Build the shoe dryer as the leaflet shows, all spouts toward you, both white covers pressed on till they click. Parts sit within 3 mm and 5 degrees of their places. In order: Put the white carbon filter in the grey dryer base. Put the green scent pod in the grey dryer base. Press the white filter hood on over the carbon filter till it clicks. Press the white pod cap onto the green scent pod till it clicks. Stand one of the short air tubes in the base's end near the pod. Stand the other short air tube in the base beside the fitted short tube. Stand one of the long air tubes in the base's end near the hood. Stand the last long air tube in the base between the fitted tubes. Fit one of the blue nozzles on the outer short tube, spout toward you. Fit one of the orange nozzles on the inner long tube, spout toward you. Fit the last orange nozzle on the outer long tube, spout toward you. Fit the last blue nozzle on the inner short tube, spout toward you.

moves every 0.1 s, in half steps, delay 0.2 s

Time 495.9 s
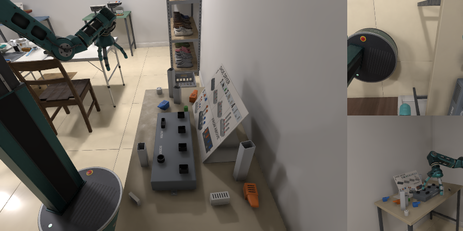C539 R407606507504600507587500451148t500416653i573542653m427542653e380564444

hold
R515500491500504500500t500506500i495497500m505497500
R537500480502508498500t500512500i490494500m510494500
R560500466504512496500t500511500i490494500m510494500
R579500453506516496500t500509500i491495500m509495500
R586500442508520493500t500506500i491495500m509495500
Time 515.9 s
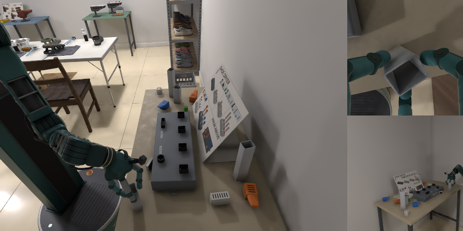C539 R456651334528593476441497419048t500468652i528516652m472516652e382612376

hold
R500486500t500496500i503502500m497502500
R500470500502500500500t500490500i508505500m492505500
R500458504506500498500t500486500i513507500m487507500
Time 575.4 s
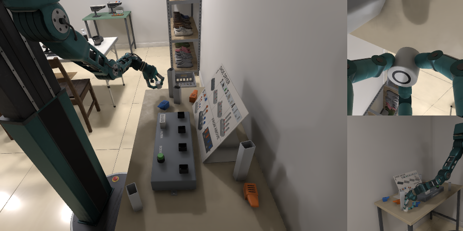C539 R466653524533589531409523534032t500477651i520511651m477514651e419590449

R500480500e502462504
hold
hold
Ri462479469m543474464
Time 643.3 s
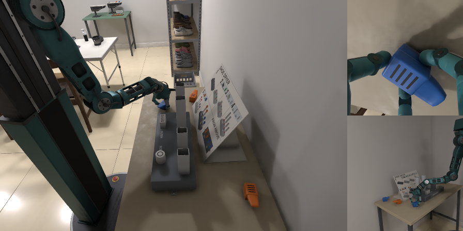C539 R477665484507595530446529421042t500472651i526515652m474515652e419605404

R502400490517500485500i485492494m515492494
R503394486519500485500i485492494m515492494
R505394486517502485500
R503394484514502487500
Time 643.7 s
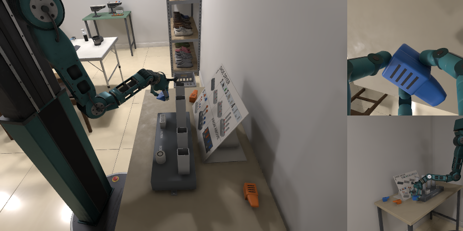C539 R478644482516590541449543425042t500472651i526515652m474515652e413606398

R501394482514500489500
R499394480512500490500
R497394478508502492500i484492494m515493494
R497396474506502494500i484493494m515493494
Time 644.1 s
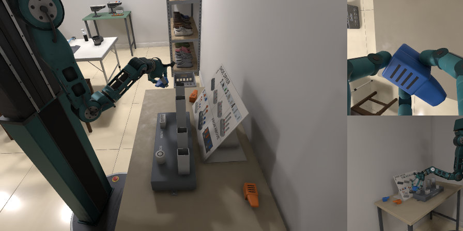C539 R478620478525583550453556431042t500472651i526515652m474515652e410606395

R501402468506504494500i484493494m516493494
R522428447504512496500i484493494m516493494
R543456423502522498500i484493494m516493494
R549476412502526498500i484493494m516493494
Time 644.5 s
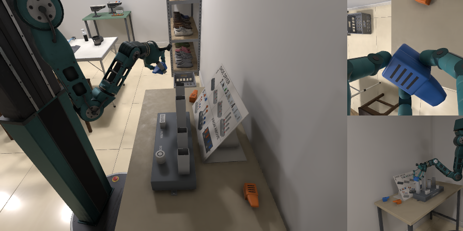C539 R480600470531579552453561436042t500472651i526515652m474515652e413606396

R549486408500528498500i484493494m516493494
R548490404500528498500i484493494m516493494
R546490402500528498500i484493494m516493494
R544492402498528498500i484493494m516494494
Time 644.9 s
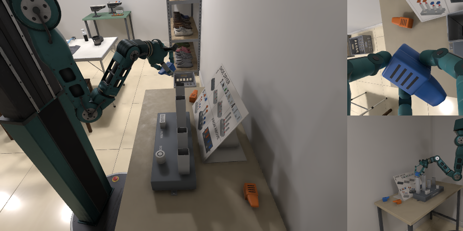C539 R491596449542578546441562448042t500472651i526515652m474515652e412606394

R542492401496528500500i484493494m516494494
R538494401496528500500i484493494m516494494
R534496399496528500500i484494494m516494494
R530498397496528500500i483494494m516494494
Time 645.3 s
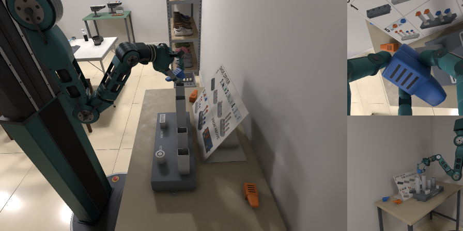C539 R500594427551578535432562460042t500472651i526515652m474515652e413606393

R526502395496528502500i483494494m516494494
R520504395494526504500i483494494m516494494
R514506394494526504500i483494494m516494494
R506506394494526506500i483494494m516494494
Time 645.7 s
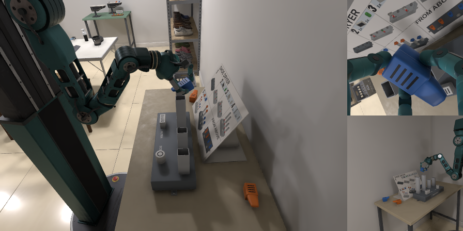C539 R506594403556580522424560473042t500472651i526515652m474515652e415606391

R496506394494526510500i483494494m517494494
R488502393495526514500i483494494m517494494
R480502395497524516500i483494494m517494494
R474506397499524518500t500507498i483494494m517494494
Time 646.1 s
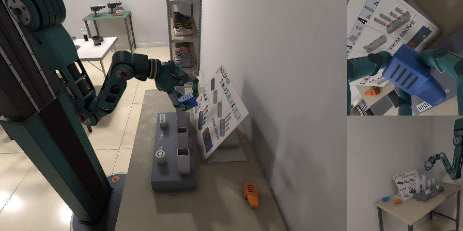C539 R506595379553584509417554487042t500472651i526515652m474515652e419605388

R471518407501524520500i483494493m517494494
R482552435503514522500i483494493m517494494
R495584468505502524500i483494493m517495494
R500590488505498524500i483495494m517495494
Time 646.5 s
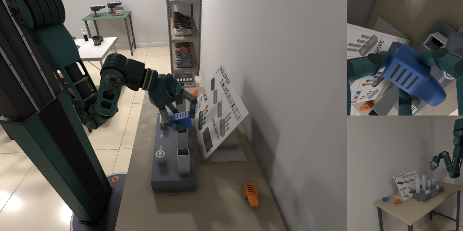C539 R500601360541591503409541501042t500472652i526515652m474515652e423604382

R504580496505496522500i483495494m517495494
R504562498503498514500i483495494m517495494
R502544498502500508500i483495494m517495494
R498524500i483495494m517495494
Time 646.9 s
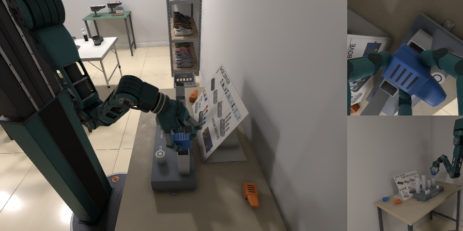C539 R501619358526596508403526500042t500472652i525515652m474515652e422605383

Ri483495494m517495494
Ri483495494m517495494
Ri483495494m517495494
R502500500i483495494m517495494
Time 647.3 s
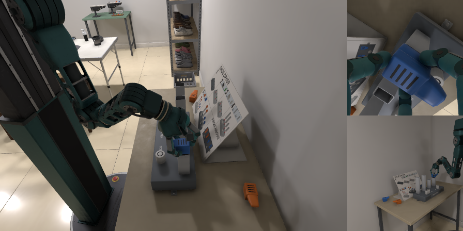C539 R500622358524597508403524500042t500472652i525515652m474515652e421605384

R502504500t500506498i483495494m517495494
R502508500502498500500i483495494m517495494
R502512500i483495494m517495494
R502510498i483495494m517495494
R500510500i483495494m517495494
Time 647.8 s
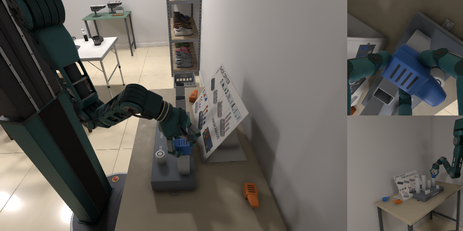C539 R501624358524597509403524500042t500472652i525515652m474515652e421605384

R500510500i483495494m517495494
R500510500i483495494m517495494
R500510500i483495494m517495494
R500510500i483495494m517495494
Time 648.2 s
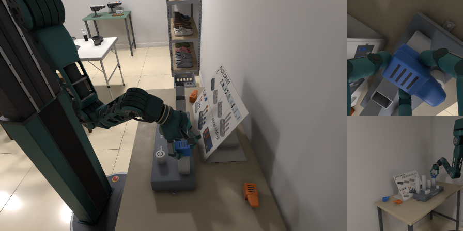C539 R501626358524597509403524500042t500472652i525515652m474515652e420605384

R500510500i483495494m517495494
R500512500i483495494m517495494
R500512500i483495494m517496494
R500510500i483495494m517496494
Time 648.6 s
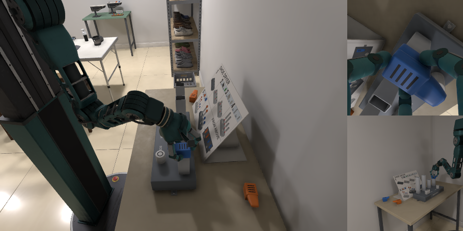C539 R501628358524597509403524500042t500472652i525515652m474515652e419605385

R500506500i483496494m517496494
R500504500i482496494m517496494
Ri482495494m518496494
Ri482496493m517496494
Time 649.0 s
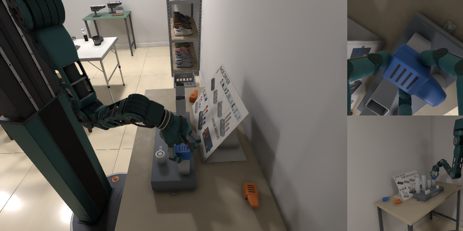C539 R501630358524597509403524500042t500472652i525515652m474515652e419605385

Ri482496493m517496494
Rt500503499i491498497m509498497
R500500500t500499500i500500501m501500500
Ri501500500m499500500
Rt500498500i501501500m499501500
Rt500498500i501501500m498501500
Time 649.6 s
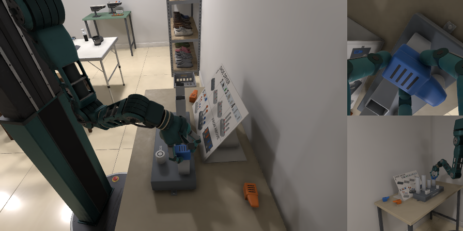C539 R501630358524597509403524500045t500470652i527516653m472516652e419605385

Rt500497500i502501500m498501500
Rt500493501i507504500m494504500
Rt500493501i506503500m495503500
hold
hold
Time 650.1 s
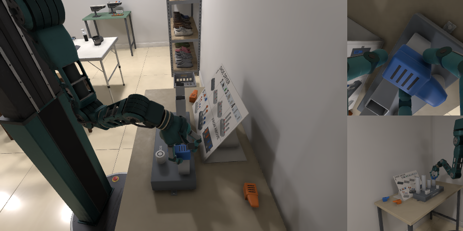C539 R501630358524597509403524500057t500464652i532519653m468519652e419605385

Rt500499500
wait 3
R500476500t500495500i504502500m497502500
R500450498498498498500
R500442494486486490500
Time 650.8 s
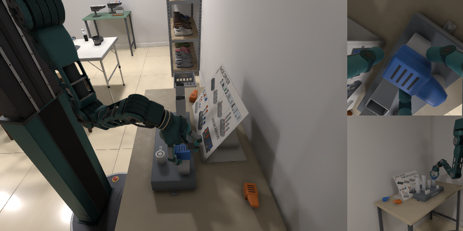C539 R501628358524597509403524500062t500461653i534520653m466520652e419605385

R501442486473472483500t500499500
R501434472463468483500
R503428460461472483500
R504434458462476487500
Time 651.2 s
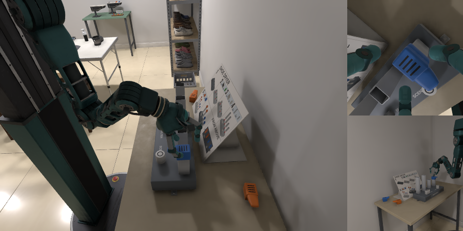C539 R501615354534594496408532478069t500457653i537521653m463521652e421605383

R503444464468480491500
R503458472476486493500
R503470480482490495500
R500484490
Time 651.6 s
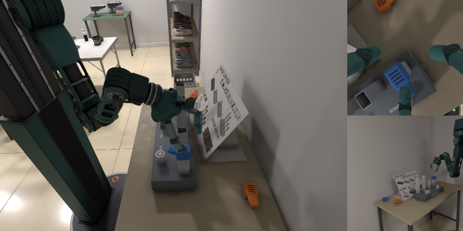C539 R502602346544588480416532457069t500457653i537521653m463521652e425603379

hold
hold
hold
B504500503
B515500510
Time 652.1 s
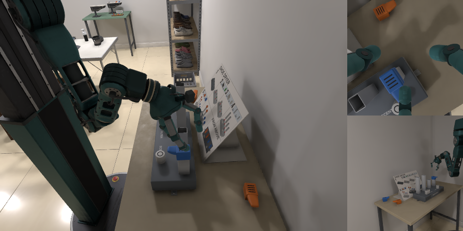C539 R502600344545586478417531454069t500457653i537521653m463521652e426603378

B529501522
R510506500 B542501532
B552502538
B556502541
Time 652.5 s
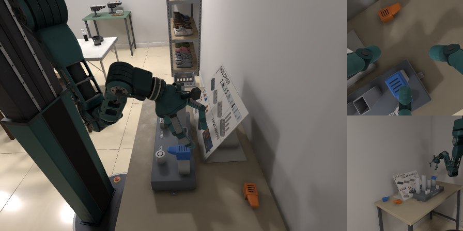C539 R512599348547586480419532450069t500457653i537521653m463521652e438603378

B555502540
B549502535
B538501528
R494496501 B523501516
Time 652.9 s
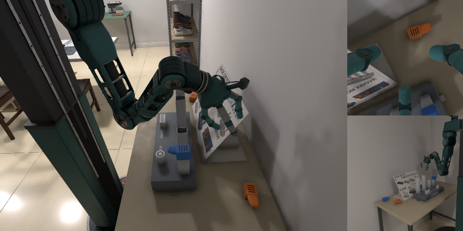C539 R543600360548587485426531441069t500457653i537521653m463521652e464603381

R492496498 B509500506
hold
hold
hold
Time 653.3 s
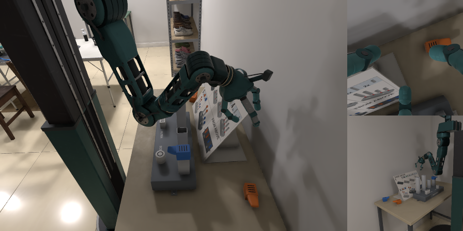C539 R553600365548587487428531437069t500457653i537521653m463521652e470603382

hold
hold
R502500500
hold
